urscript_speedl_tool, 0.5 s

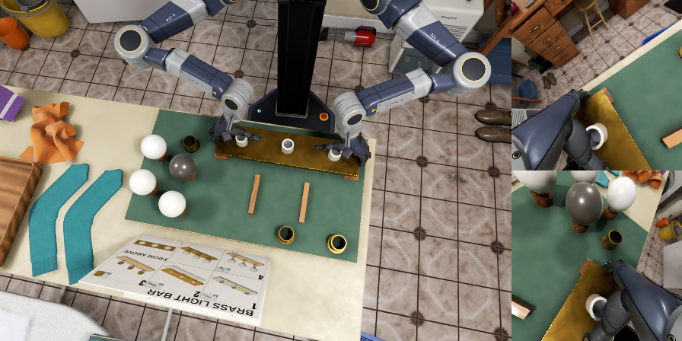R -113 980 445, 39 91 -16, -89 42 17, 96, tips 15 -36 107, 21 125 110, 4 125 111, -12 128 106, -31 124 84. L 206 980 384, -43 90 -2, -89 -42 17, 96, tips 15 36 106, 21 -126 110, 4 -126 111, -12 -129 106, -31 -124 84. Base. Camera 1895, -5 94 33, 100 6 0

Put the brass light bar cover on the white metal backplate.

speedl(in_tool([0.013, -0.046, -0.126, -0.08, -0.37, -0.65]), a=5) # right
rq_move(0) # right
set_thumb([0.000, 0.000, 0.000]) # right
set_index([0.002, 0.010, -0.006]) # right
set_middle([0.000, 0.017, -0.008]) # right
set_ring([0.000, 0.003, -0.002]) # right
set_little([0.000, 0.000, 0.000]) # right
speedl(in_tool([0.052, 0.034, -0.092, 0.07, 0.01, 0.16]), a=5) # left
rq_move(0) # left
set_thumb([0.000, 0.000, 0.000]) # left
set_index([0.001, -0.011, -0.007]) # left
set_middle([0.000, -0.014, -0.007]) # left
set_ring([0.000, -0.002, -0.001]) # left
set_little([0.000, 0.000, 0.000]) # left
set_base([0.000, 0.000, 0.000])
